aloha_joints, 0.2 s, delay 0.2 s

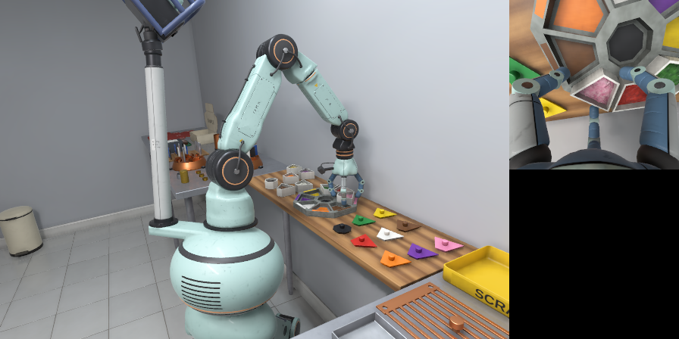R joints 45 20 118 12 35 -56, 278 -303 42, 0 -1 -100, 100 2 0, 83, tips 0 -48 147, 43 25 146, -43 25 147. Torso joints 217. Camera -854 -420 512, 88 36 -29, 36 -93 -9
[0.791, 0.352, 2.056, 0.215, 0.613, -0.981, 0.58, 0.000, -0.048, 0.147, 0.043, 0.025, 0.146, -0.043, 0.025, 0.147, 0.217]

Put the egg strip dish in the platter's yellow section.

[0.793, 0.298, 2.039, 0.196, 0.682, -0.960, 0.51, 0.000, -0.044, 0.147, 0.038, 0.022, 0.146, -0.038, 0.022, 0.146, 0.217]
